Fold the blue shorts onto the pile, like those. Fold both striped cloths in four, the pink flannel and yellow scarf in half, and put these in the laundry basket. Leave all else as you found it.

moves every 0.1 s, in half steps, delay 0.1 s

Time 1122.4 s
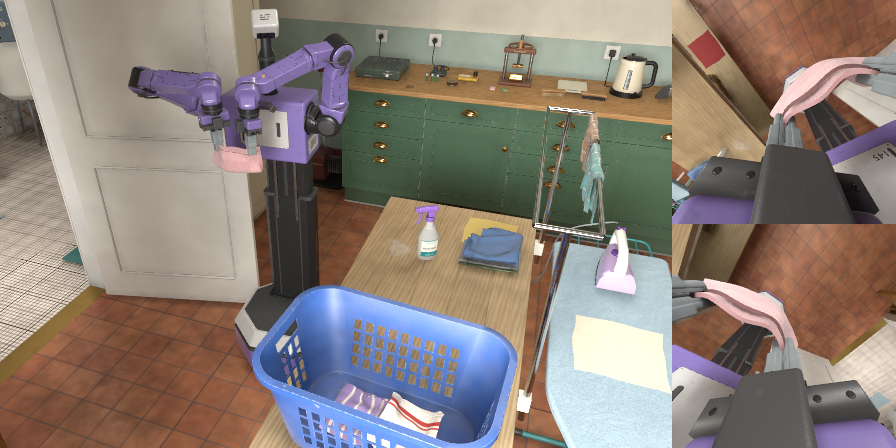C531 R399697695504600499412503453004e329652744 L428697687497600501452498588005e501622726

R501500498 B508500501
B514500501
B520500500
L499502493 B525500500
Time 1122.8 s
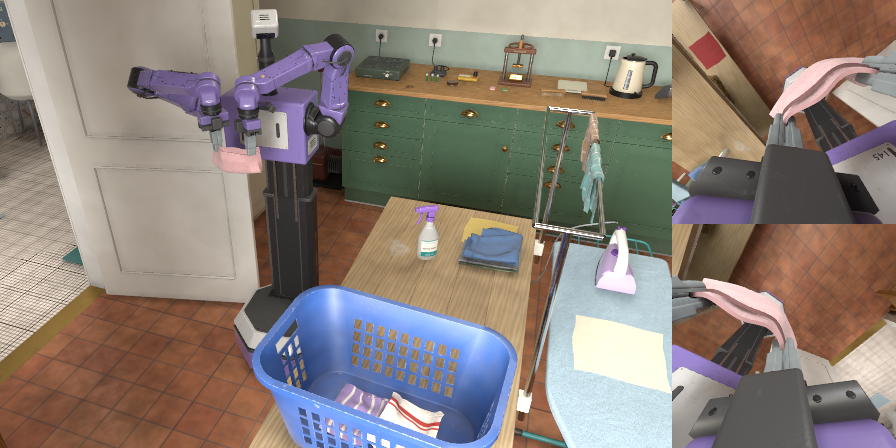C531 R399696693504600498412502452004e328652740 L428696684496600501452498588005e500622723

B531500500
B536500499
B541500499
B545500500
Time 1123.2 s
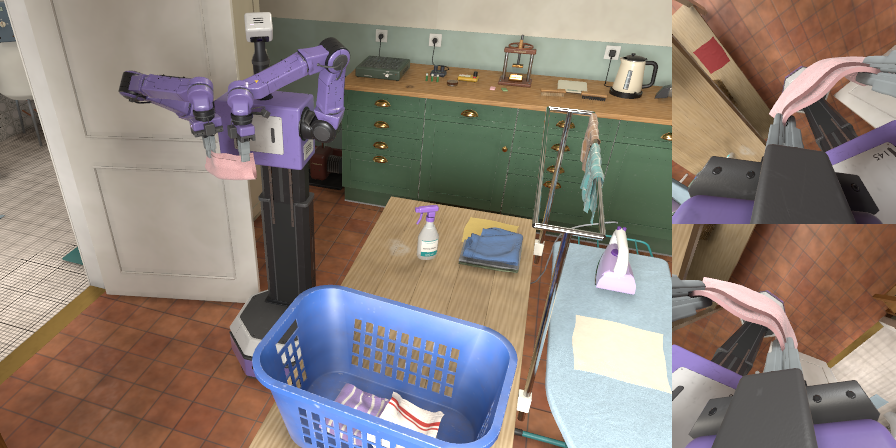C531 R395696680504600499412503453004e324652728 L424696671497600501452498588005e497622711

B550500500
B554500500
B558500500
B562500500
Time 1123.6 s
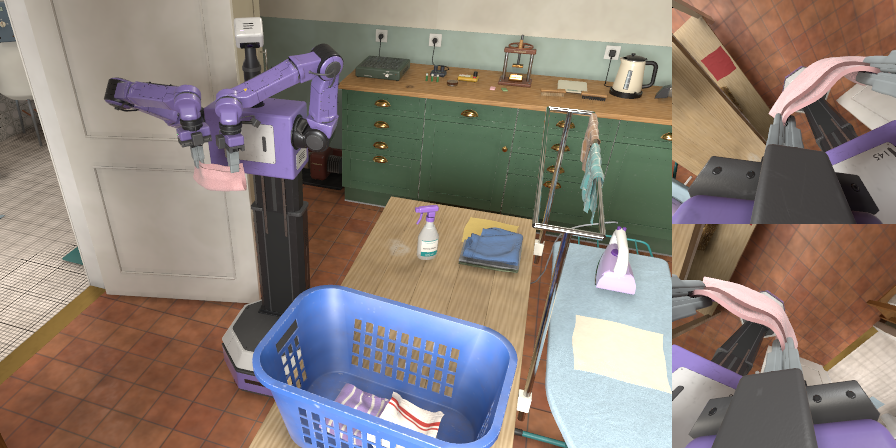C531 R389696660504600499412503453004e318652708 L418696651497600501452498588005e490622690

R499500497 B565500500
B567500500
B569500500
B571500500
